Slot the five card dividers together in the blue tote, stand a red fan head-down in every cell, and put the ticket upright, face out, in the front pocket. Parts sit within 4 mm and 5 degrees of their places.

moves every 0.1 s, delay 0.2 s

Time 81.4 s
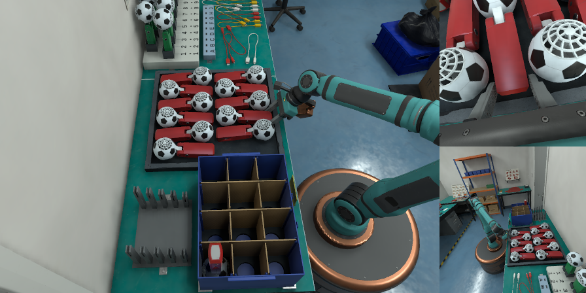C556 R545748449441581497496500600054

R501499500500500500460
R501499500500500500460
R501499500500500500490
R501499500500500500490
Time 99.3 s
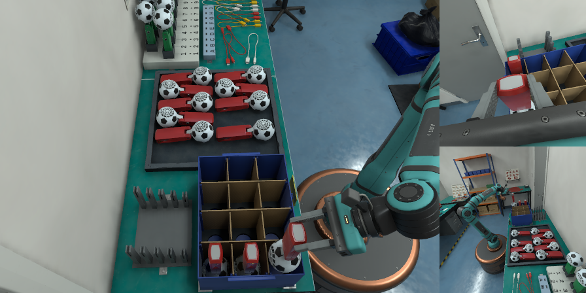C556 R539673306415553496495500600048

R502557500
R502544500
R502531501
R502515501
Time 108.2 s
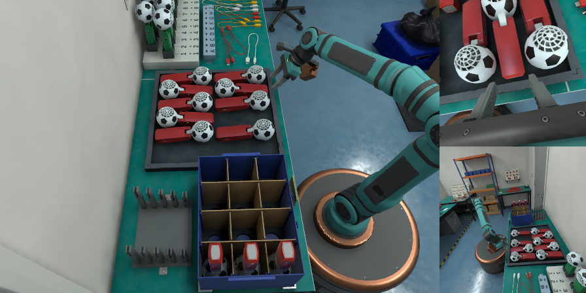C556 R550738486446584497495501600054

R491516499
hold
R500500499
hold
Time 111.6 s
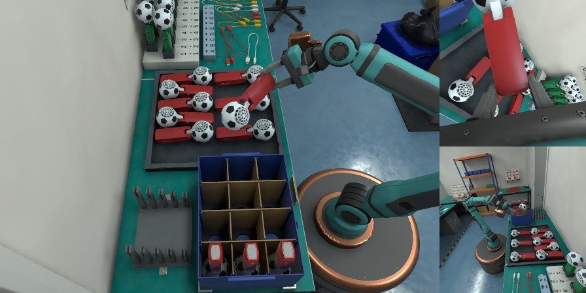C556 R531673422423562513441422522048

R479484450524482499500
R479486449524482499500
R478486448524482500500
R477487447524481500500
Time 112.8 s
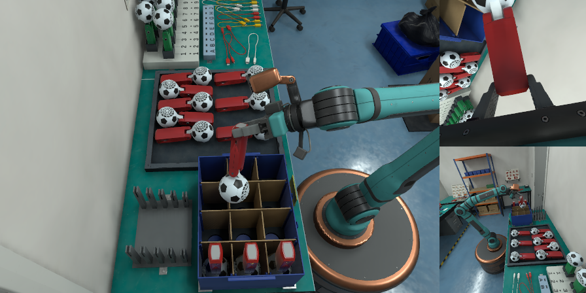C556 R508659363413549511465456418048

R472497428526477503500
R475499435523480503500
R480502445519483502500
R484503456515487502500
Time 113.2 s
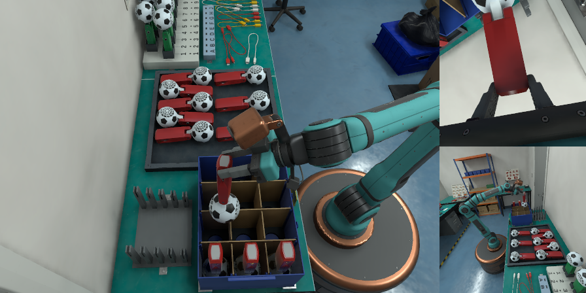C556 R497658335410543501494489401048

R491503474509492501500
R496501488
R500499498
hold
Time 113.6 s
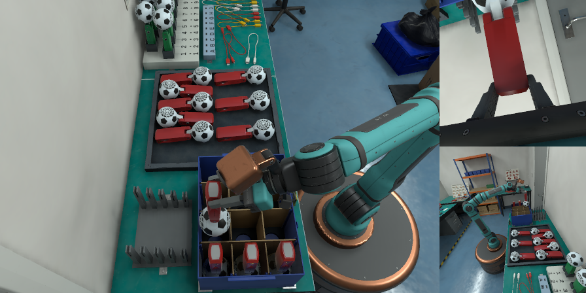C556 R494659326409542497503500400048

hold
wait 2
R501499502
R501499503
hold
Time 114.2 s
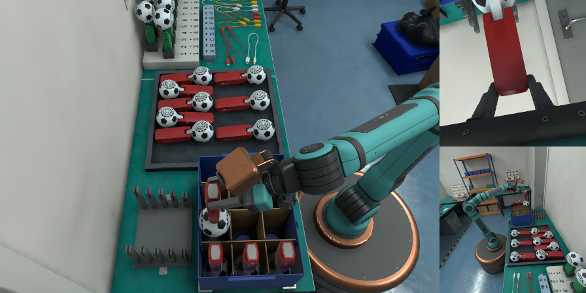C556 R494659326409542497503500400048

hold
hold
R501508500
R502520500501500501500
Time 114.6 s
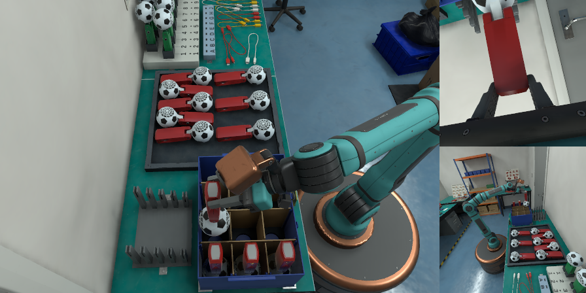C556 R494659326409542497503500400048

R502537500
R502550500
R501559501
R501563501
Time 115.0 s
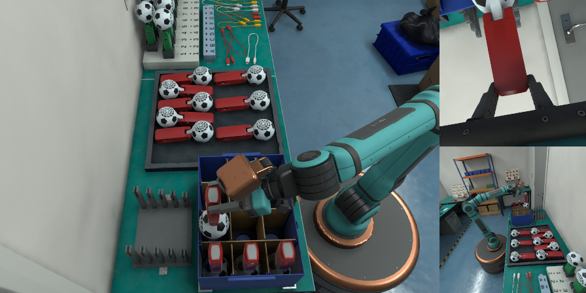C556 R494670326409541497503501400048

R502561501
R502556500
R502543500
R501530500
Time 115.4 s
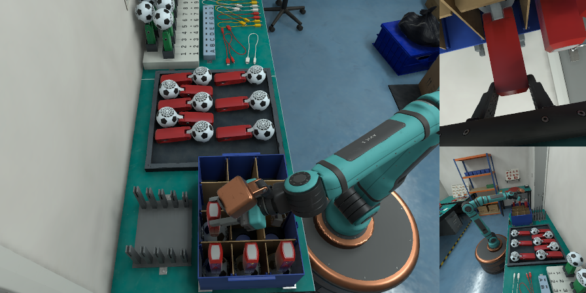C556 R494692326409541497503501400048

R501515500
hold
R501500501
hold
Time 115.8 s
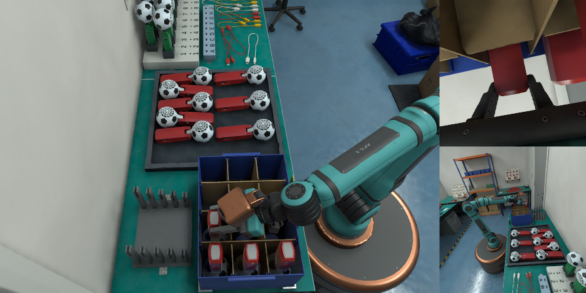C556 R494700326409541497504501400048

R501500501501500499500
hold
hold
hold
R501499500500500500500
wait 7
R501499500500500500514
hold
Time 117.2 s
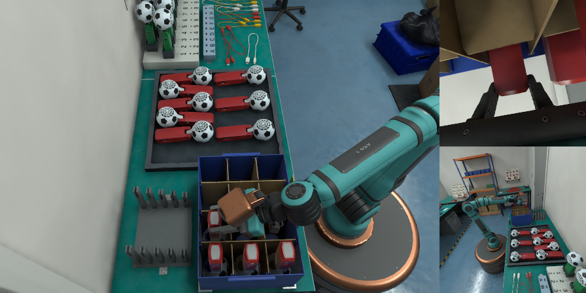C556 R494700326409542497504501400050

hold
R504488502496498500500
R508473504489496500500
R513462517485495499500
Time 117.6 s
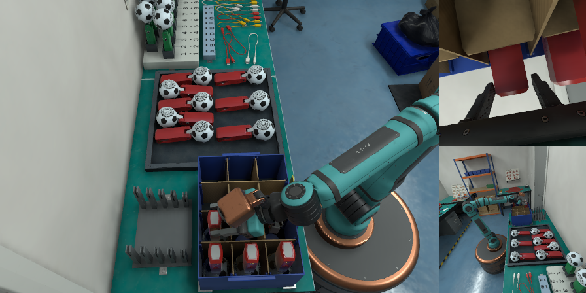C556 R494700326409542496504500400062

R517462534485496497492
R517477553489499493500
R516495567494502490500
R514512573498502485500
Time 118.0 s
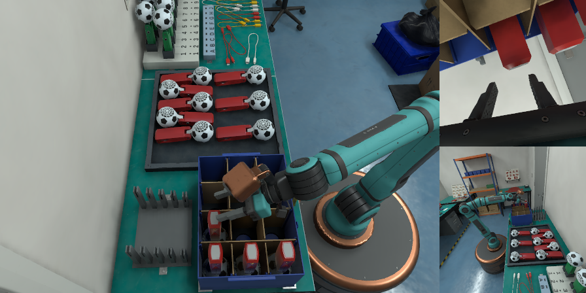C556 R499688339412545485508482402054

R513522575501501481500
R513525573502500477500
R513528572503499474500
R513529572504498472500
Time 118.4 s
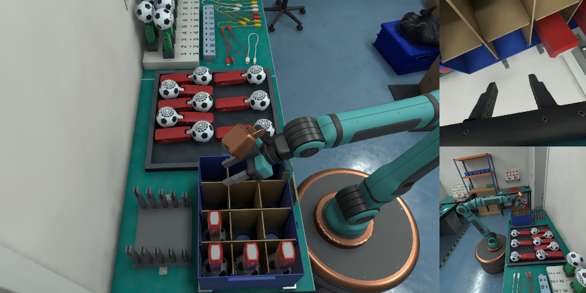C556 R503695365424564486503481402054

R514533574506497469500
R514534577507496467500
R515536578508496466500
R515537579508496467500
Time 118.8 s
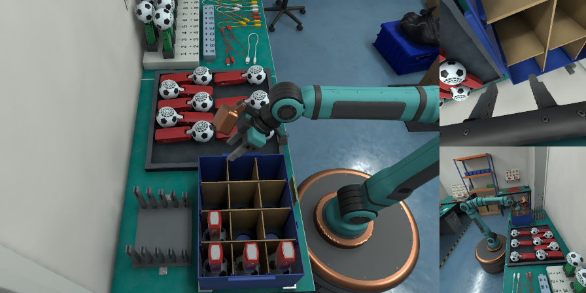C556 R507704388448584487501486401054

R515538578508496469500
R514538576508497472500
R512534567508497476500
R510527554507498481500
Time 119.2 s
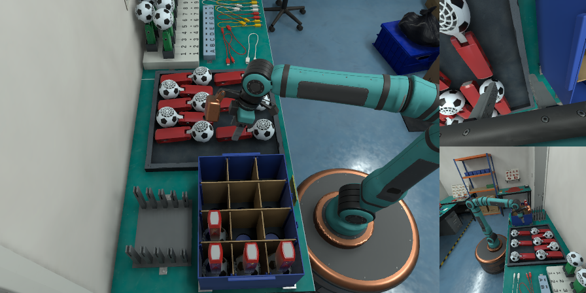C556 R512719418486599494503495400054

R507516533505499488500
hold
R502501503
hold
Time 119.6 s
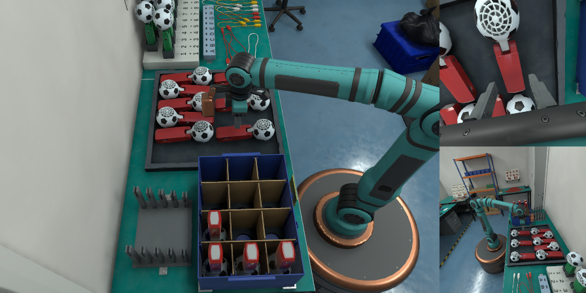C556 R514725430499600499504499400054

R501500500501500499500
hold
hold
hold
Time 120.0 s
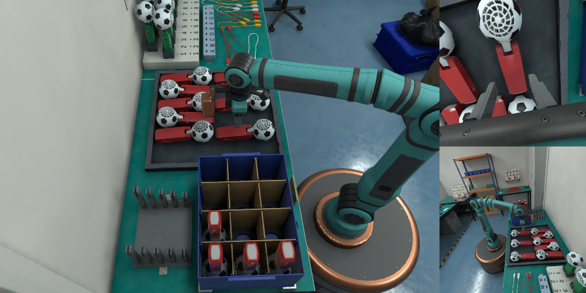C556 R514725430500600500504500400054

hold
R501499498
hold
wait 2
R500500499
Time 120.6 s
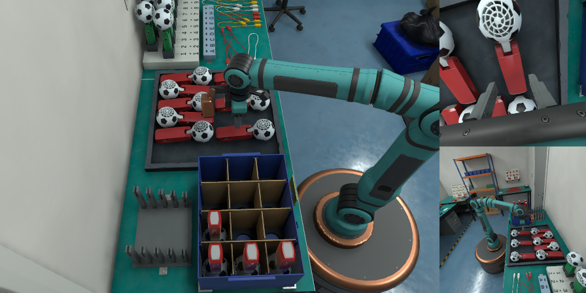C556 R514725429500600500504500400054

R500510499
R501522500
R501539501
R501547501
R501545500
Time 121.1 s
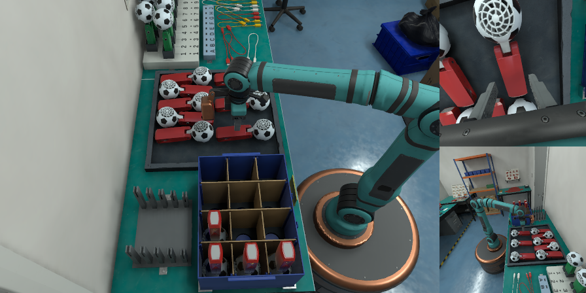C556 R514732429500600500504500400054

R501534499
R501519499
R501509499
hold
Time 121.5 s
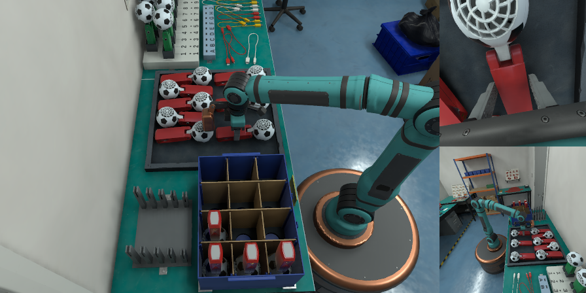C556 R514746430500600500504500400054

hold
hold
R501499500500500500460
R501499500500500500460
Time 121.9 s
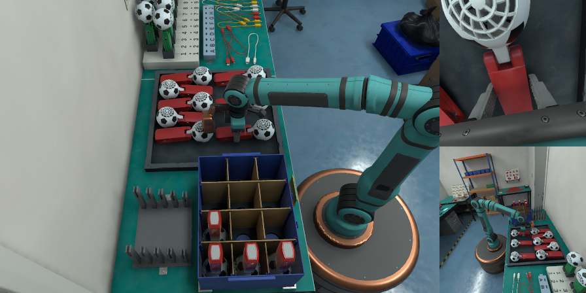C556 R514746429500600500504500400051

R501499500500500500490
R501499500500500500490
R501499500500500500490
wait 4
R501482503500510499500
R501467507499520498500
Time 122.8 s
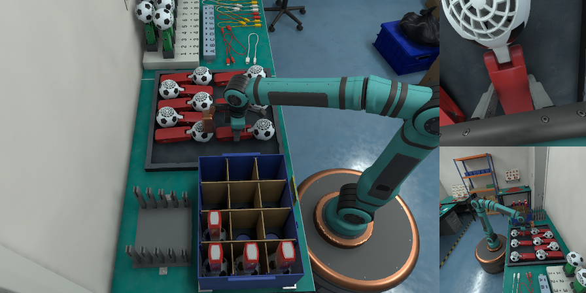C556 R514746430500600500504500400048

R502460510498533497500
R503466509497539497500
R504475508498544497500
R505480506498545498500
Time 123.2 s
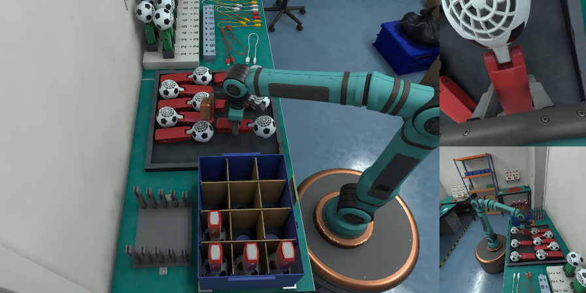C556 R514736433502600497471498404048

R508484505499545498500
R509485504499545498500
R511486504499544498500
R512488503499544498500
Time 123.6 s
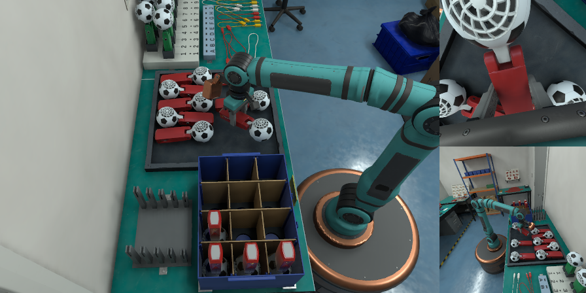C556 R516730435502600494425497434048

R514490503499544498500
R515492502499545498500
R515493501500545498500
R515495500500545498500
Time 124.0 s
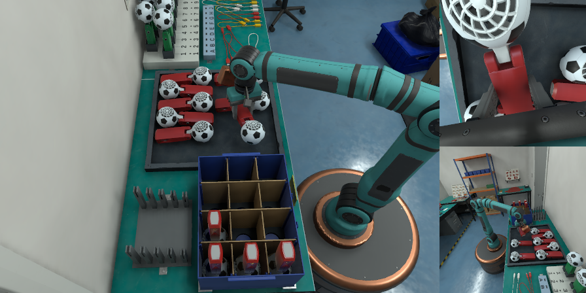C556 R520726436500600491401499484048

R514497500500545498500
R514500499499545499500
R513503498500544499500
R513506496500544499500
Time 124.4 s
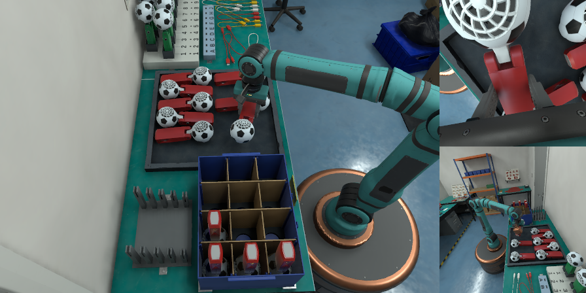C556 R526726436497600492411501545048

R511510494500544498500
R510516493500545498500
R509524490501544497500
R508531488502543497500
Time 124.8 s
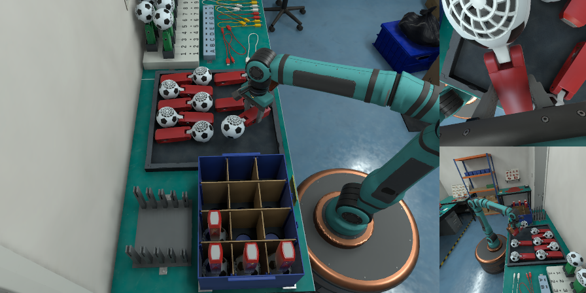C556 R529730435495600495448502585048

R505540487502538495500
R503542489503531495500
R501531492502519496500
R501514496501509498500
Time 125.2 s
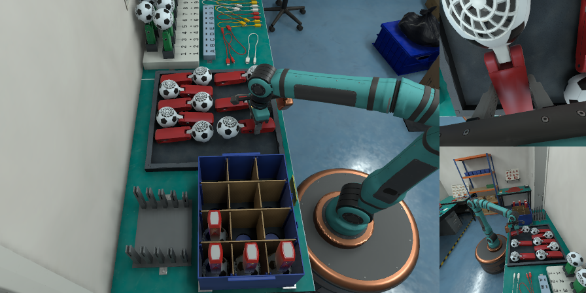C556 R531743431499600499487501599048

hold
hold
hold
R501499500500501500510
hold
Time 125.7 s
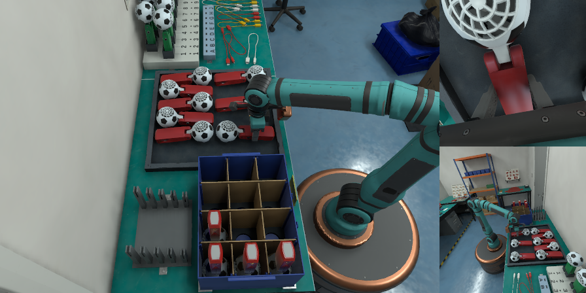C556 R531746430500600500495500600048

hold
R501499499
R504500499500500503500
R509500500500500507500
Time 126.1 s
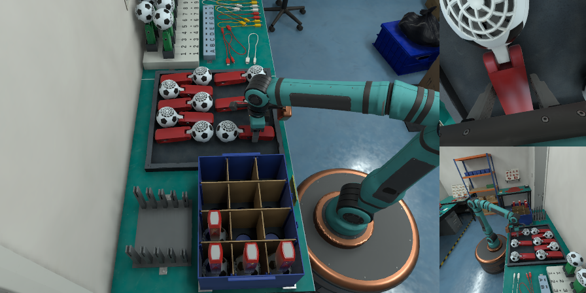C556 R531746430500600500496500600058

R516501500500500514500
R521501500499499522500
R524501500499500527500
R525501500499500530500
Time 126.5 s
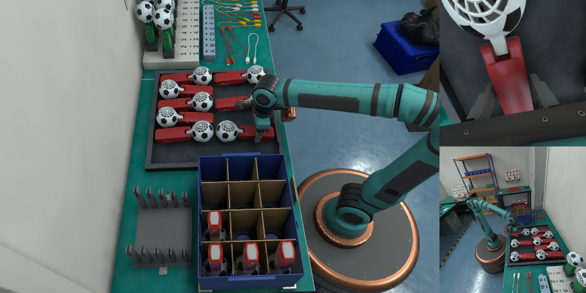C556 R535747430486599499495501600058

R523501501499500527500
R520501501499500521500
R514500501500500513500
hold
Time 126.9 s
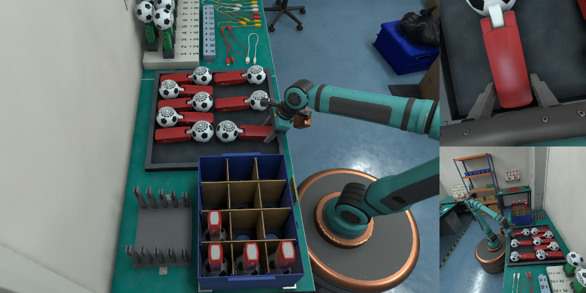C556 R543748430455589496495501600058

hold
hold
R501499500
hold
R501499500500500500460
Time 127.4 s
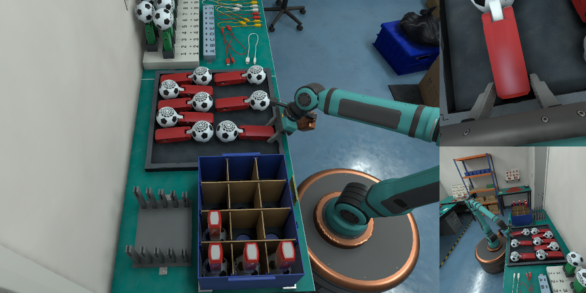C556 R545748430451587497495501600058

R501499500501500500460
R501499500501500500460
R501499500501500500490
R501499500500500500490
R501499500500500500490
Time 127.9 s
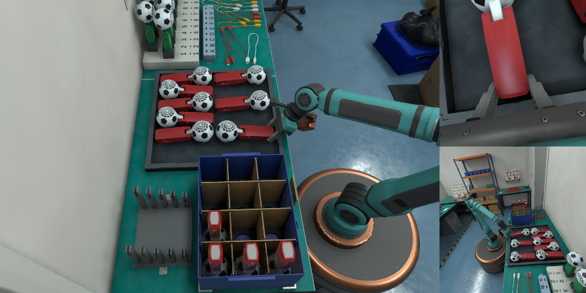C556 R545748430451587498495500600048

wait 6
R501499501
hold
hold
hold
R504481503509497501500
R506462506519494503500
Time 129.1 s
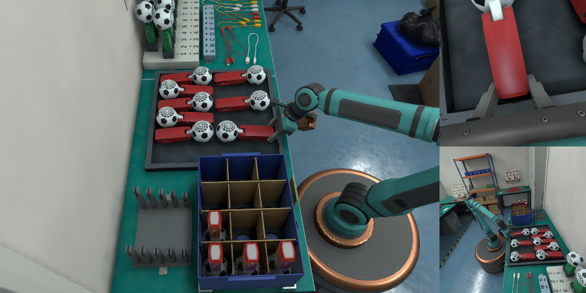C556 R545748431451587498495500600048

R504438502529486505500
R499426496533479505500
R493419488535474504500
R490418482536472503500
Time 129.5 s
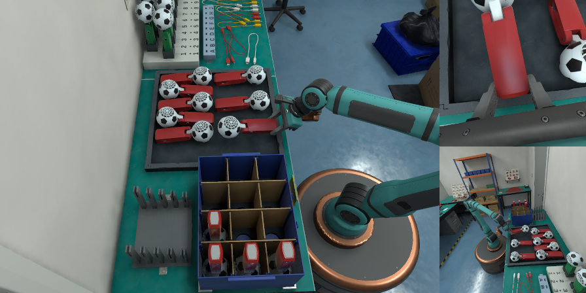C556 R545727431446582517477466591048

R488420474535472503500
R486424468534472503500
R485433462532473503500
R484443458529475502500
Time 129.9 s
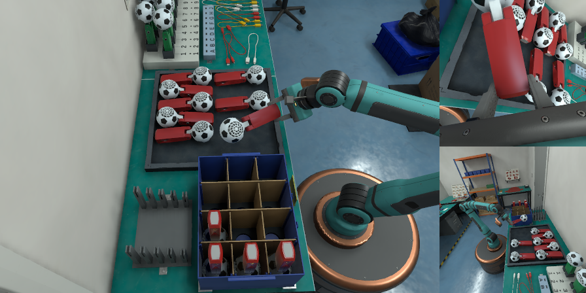C556 R542703423437572529454436561048

R484453455527477501500
R485462454525478501500
R485468453524479500500
R485473451523479500500
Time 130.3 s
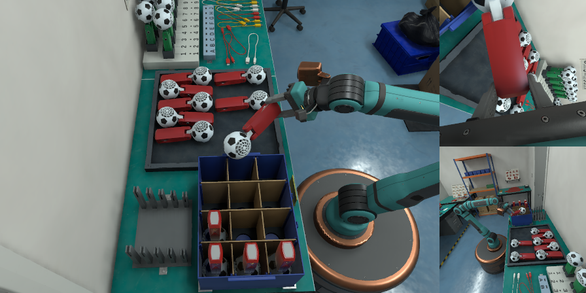C556 R537684408428560533443421519048

R484475448523479500500
R483478446523479500500
R483479442525478499500
R482480438526477499500
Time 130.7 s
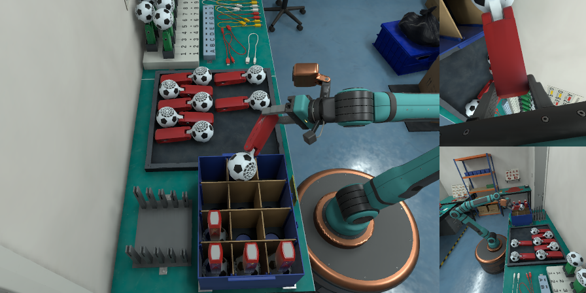C556 R532675390420551531442421480048

R481480432529475499500
R480480427531473499500
R480479423533472499500
R480480423534471499500
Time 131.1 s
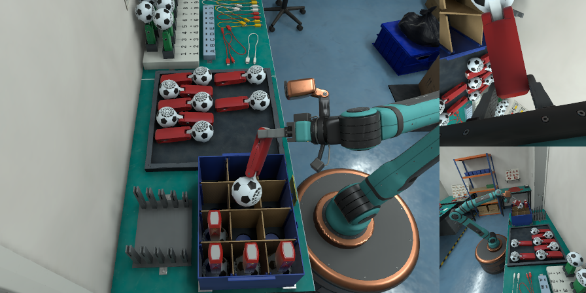C556 R526667367413543523453436439048

R482482427534471499500
R484484433534471499500
R486489441532472498500
R489495452529475498500
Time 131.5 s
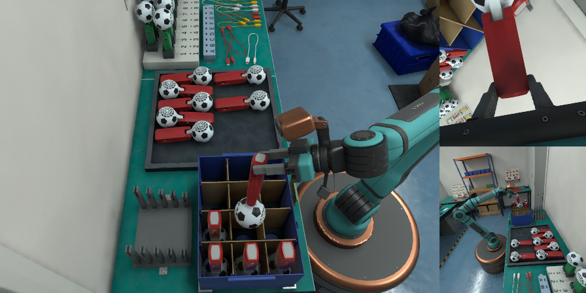C556 R519660342407537509480471406048

R492500466521481499500
R496502481512489500500
hold
hold
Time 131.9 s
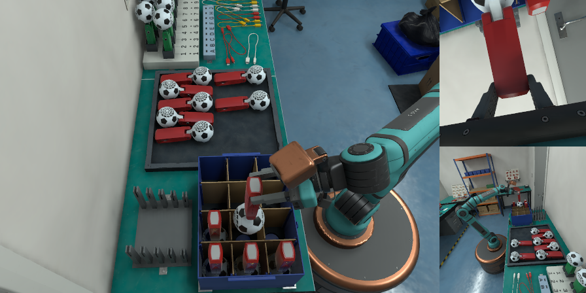C556 R516659327407537497504500400048

hold
hold
hold
R502509501
R502520502
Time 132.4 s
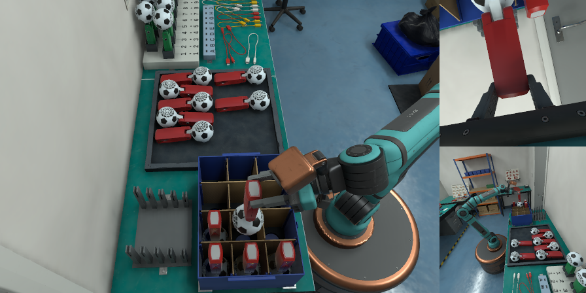C556 R516660327407537496504500400048

R502538502
R502550501
R502560500
R501563500
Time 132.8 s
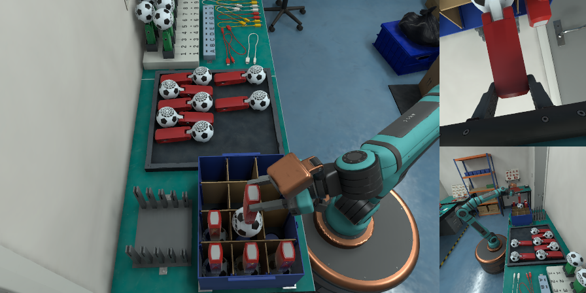C556 R516671328407537496504500400048

R501562500
R501557500
R502544500
R502530500
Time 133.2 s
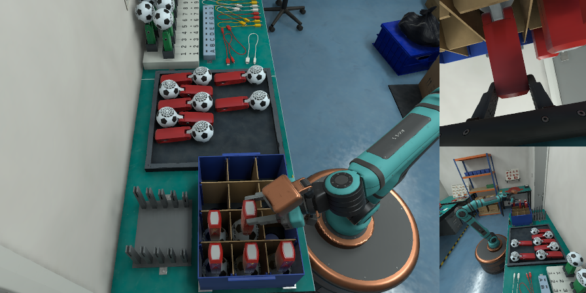C556 R516693328407537496504500400048

R502515500
R501506500
hold
hold
